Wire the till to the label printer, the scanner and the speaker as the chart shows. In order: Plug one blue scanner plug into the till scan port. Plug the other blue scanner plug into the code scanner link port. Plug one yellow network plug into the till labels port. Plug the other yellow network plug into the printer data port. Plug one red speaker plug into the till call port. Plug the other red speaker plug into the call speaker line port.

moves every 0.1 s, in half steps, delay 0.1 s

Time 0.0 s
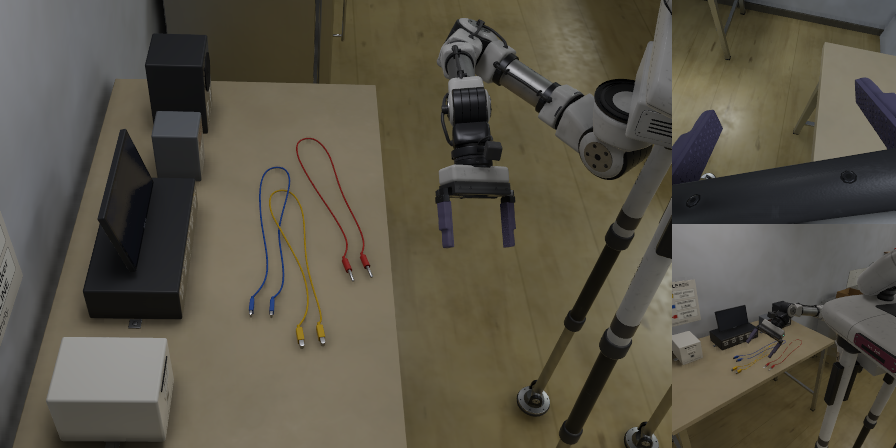C546 R567748475508560420409472470110e575737607

hold
B503499505
B512496517
B524492533
B535489548
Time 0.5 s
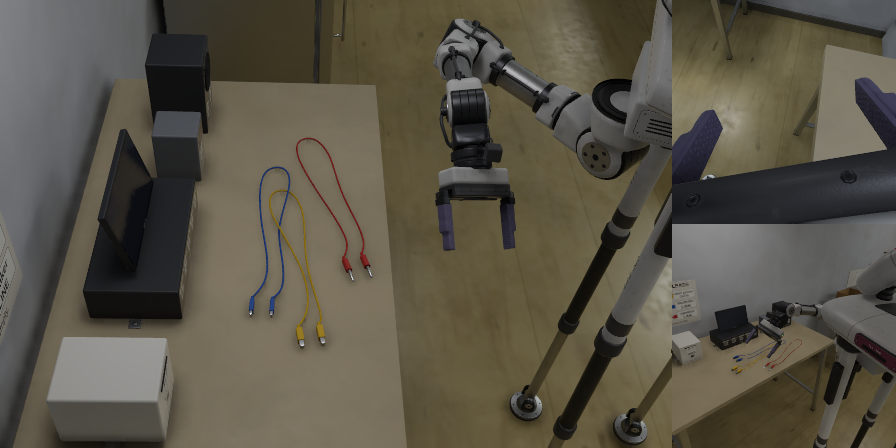C546 R566747472512560421410472465110e568737604

B542487560
B547486566
B548486568
B546487564
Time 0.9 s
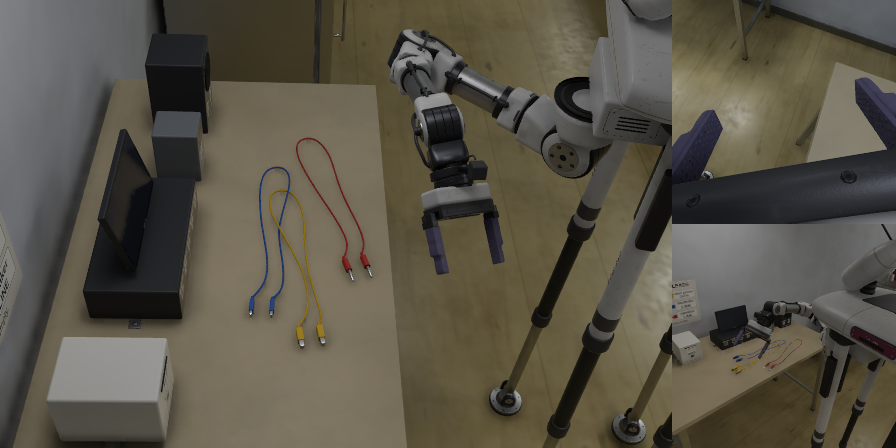C546 R561748460526560424418472449110e539737590

B540489557
B531491545
B520494529
B508497512
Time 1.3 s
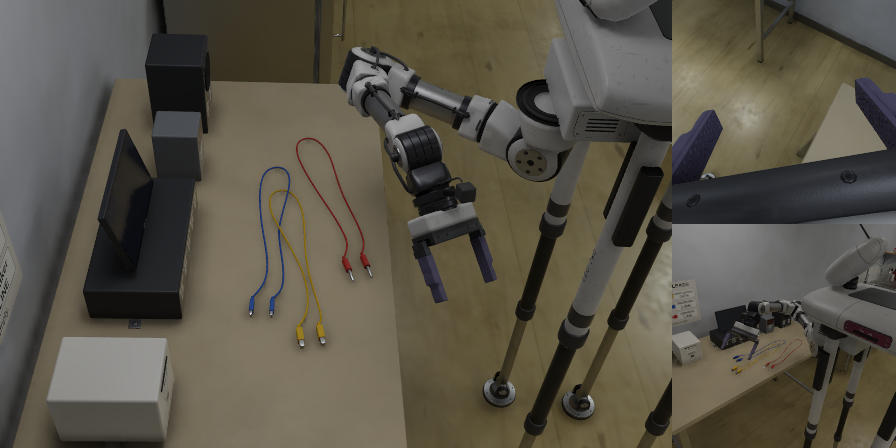C546 R559748450536560429426472439110e520737577

hold
hold
hold
hold
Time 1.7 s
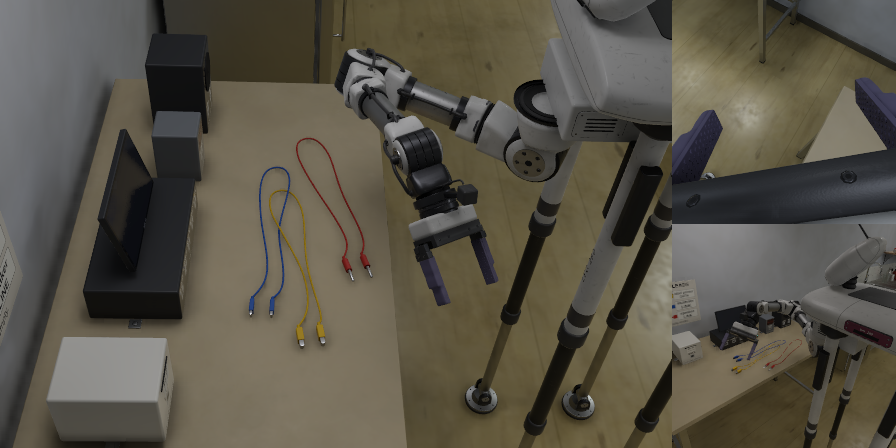C546 R560748450536560429426472439110e520737576

hold
hold
R487506501500496508500
R467514504502490521500
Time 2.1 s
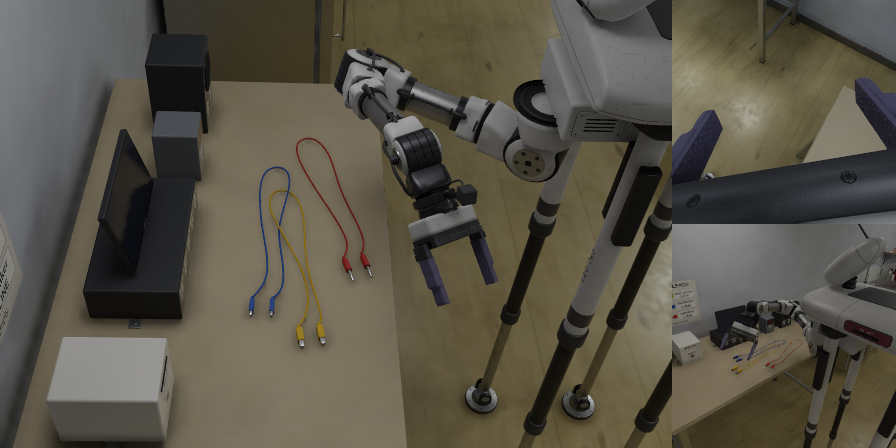C546 R559748450536561429427471438110e520738576

R445524504503484537500
R429530506503478551500
R425534507503474559500
R426534509503474565500e504478501
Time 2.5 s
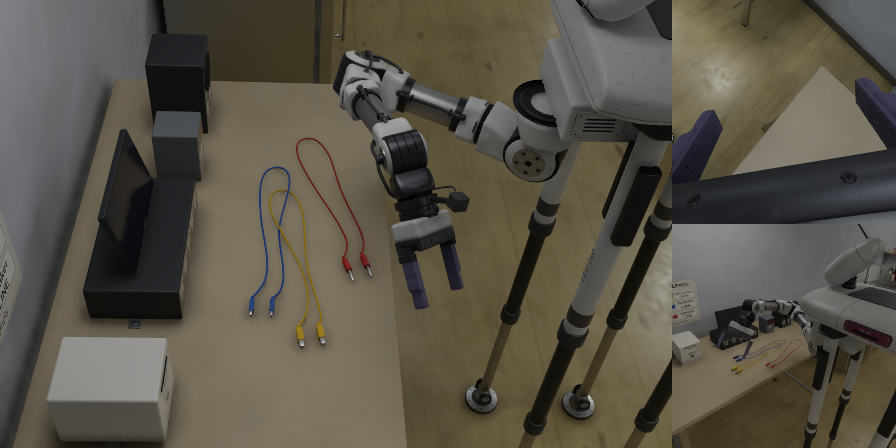C546 R546754452524572435451451428110e519738575

R431532507502474566500e507472507
R435530509503476568500
R436528507505476566500
R438528506505476566500
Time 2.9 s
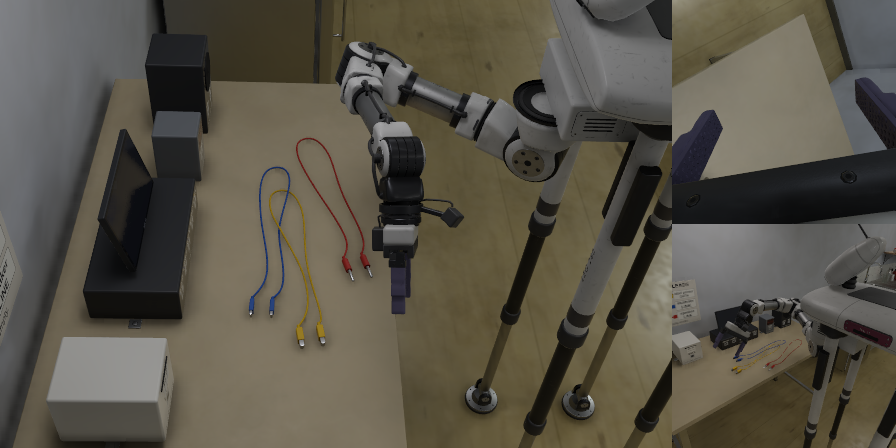C546 R531761453499579438493438422110e520733577

R438526506503476565500e510484513
R438526506503476565500e511484517
R439524507505474566500e511490520
R441522506505474566460e510498521
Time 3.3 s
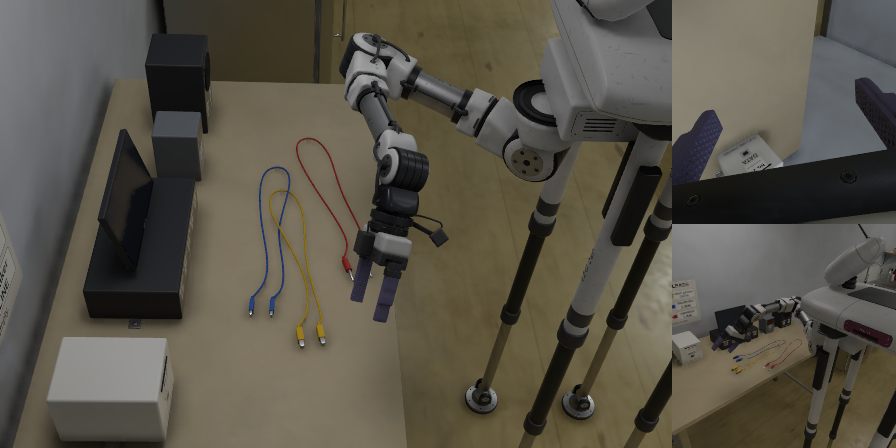C546 R518766454473573437536447423110e522730580

R442520507502476566460e511506525
R445520510502476566460e511516528
R451520513502474566460e513530538
R455518514500472565460e517538542
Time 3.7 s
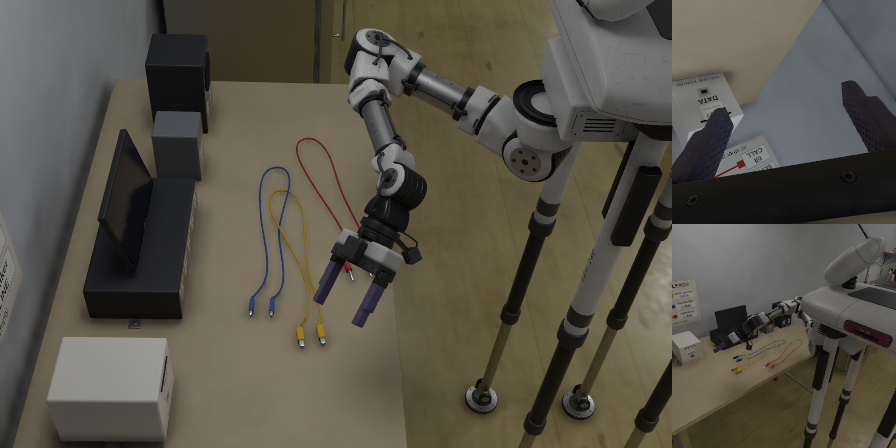C546 R507770456454556431569475433076e525733586

R458516517499470564460
R462514521500468562460
R465512527500466562469
R469512531502464561500
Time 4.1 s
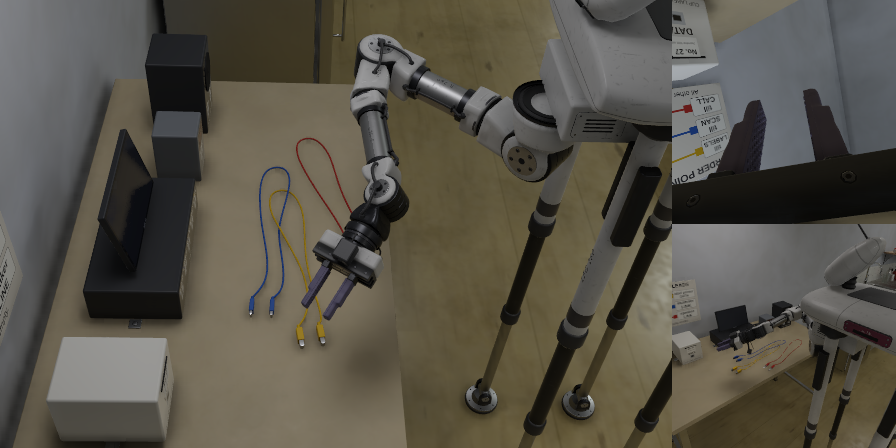C546 R499773460451533420587511452018e531744597

R475512534502462558500
R478510537503458557500
R480510540507456555500
R483508542510454552500
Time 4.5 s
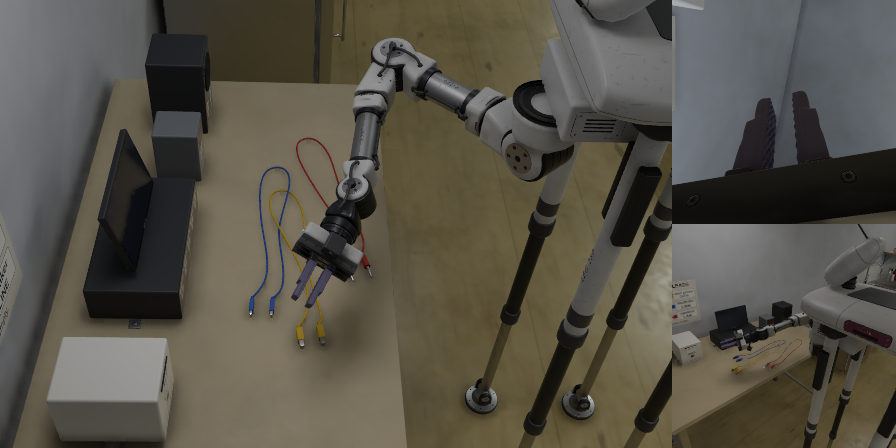C546 R494775468466518408585549478016e540751607

R485508544510454552500
R486510545510454552500
R486514545510454552500
R486516545509456554500e500530497
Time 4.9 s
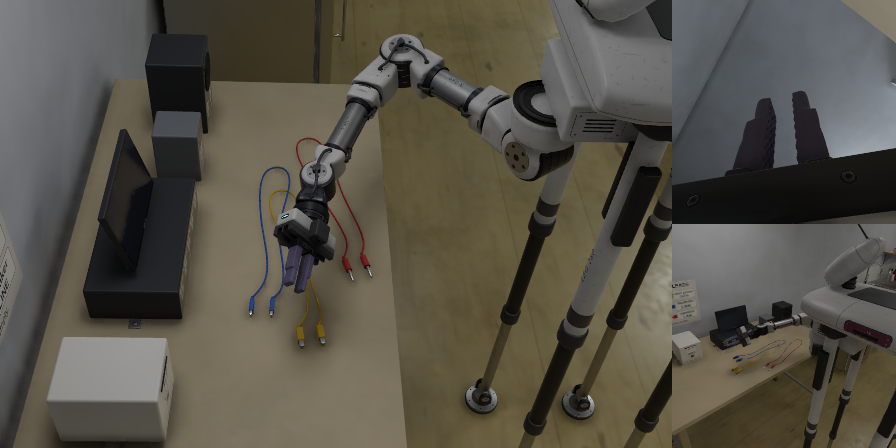C546 R491778477492516402562578508016e543752610

R487518544510458555500e497532494
R489518542510460558500e494516494
R490520541512462559500e491508492
R487520541512464559500e491504492
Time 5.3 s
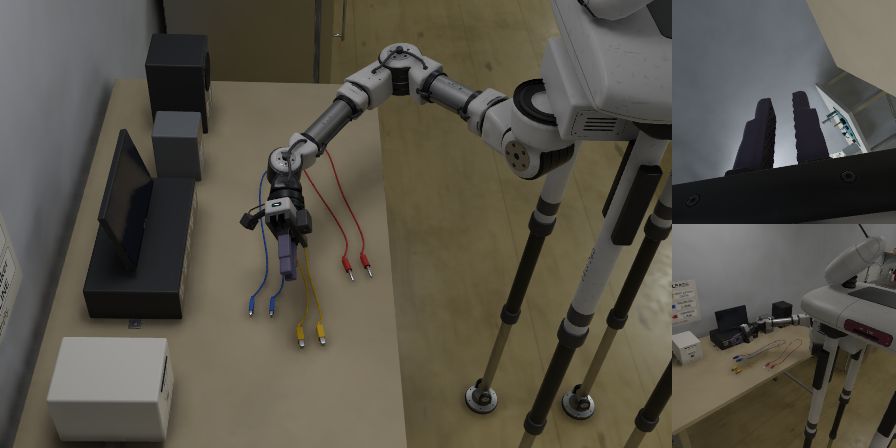C546 R489782487512525404519595526016e542756609

R486522542514466559500
R485526541514466559500
R483524540513466561500
R482524541513468561500
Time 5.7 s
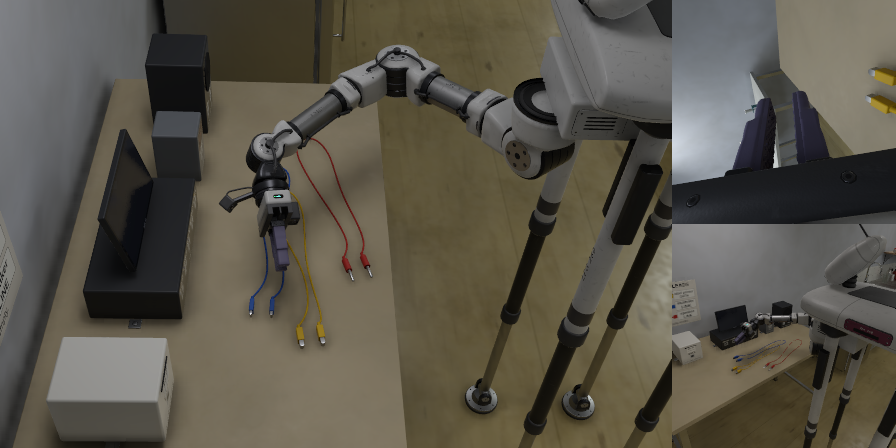C546 R485787495521541411470589534016e540756607

R479524544516468561500
R476524544516468561500
R470524541516466561500
R465524541517466559500
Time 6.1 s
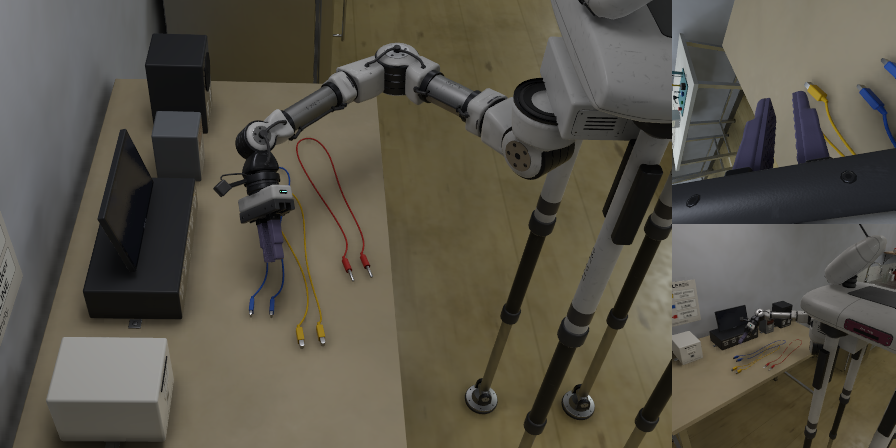C546 R480792505518558421427562529016e540754607

R461526543517466559500
R458526543517466559500
R458524540517468556500
R459520536517472554500
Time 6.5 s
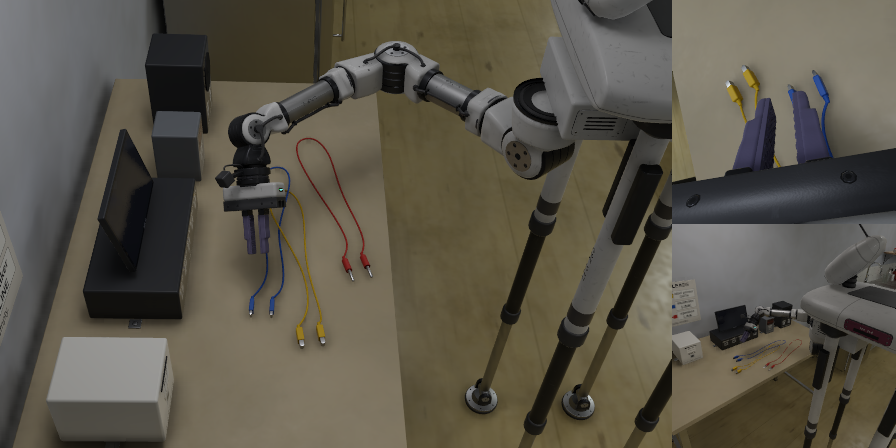C546 R471797513508573432403523513016e539752606

R469514528513478541500
R479510518507486527500
R490506510504492513500
R497502503
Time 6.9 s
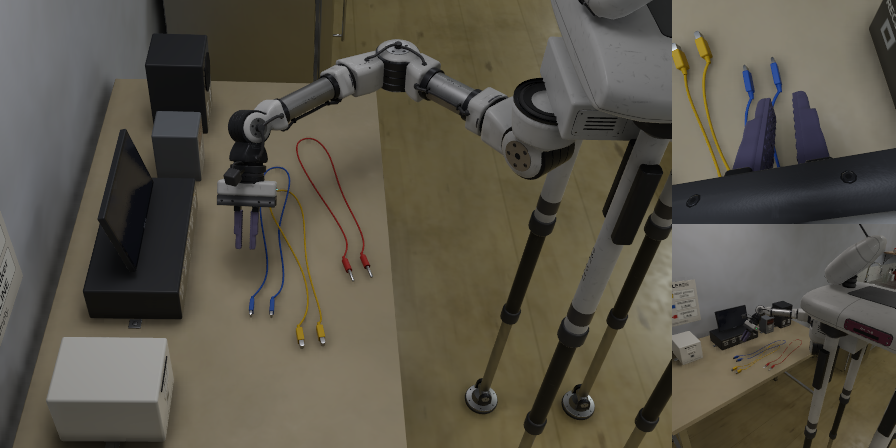C546 R467800518499578438400500502016e540752607

hold
R500500500500502500500
hold
hold
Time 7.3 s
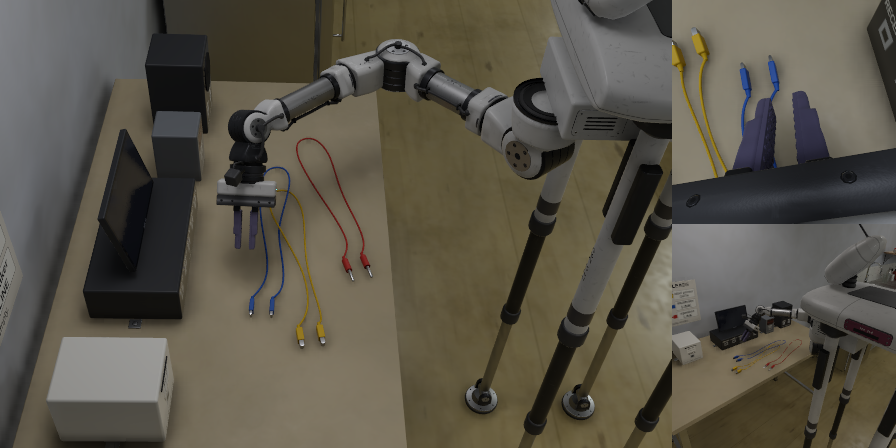C546 R467800518499578438400500502016e540752607

R506520491500498500500
R510542482
R513562473500498500500
R514568472500498500500
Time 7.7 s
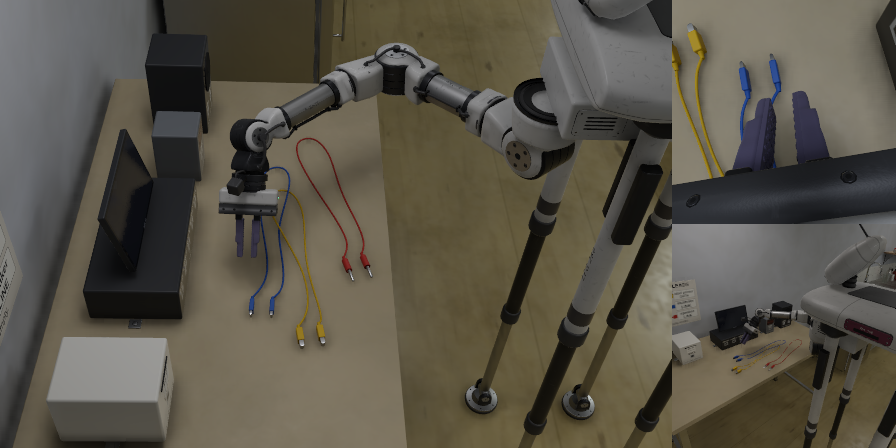C546 R468807515500578438400500501016e539756606

R514562474e494526492
R511552480500498500500e496520493
R506530489e494508494
R501510496e499502499
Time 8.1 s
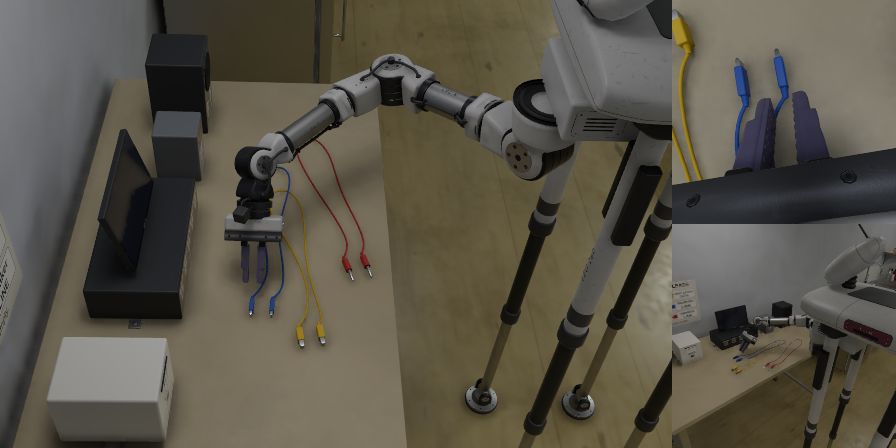C546 R470818510501578438400500499016e538760605

hold
hold
R501504493504502513500
R504508484509502525500
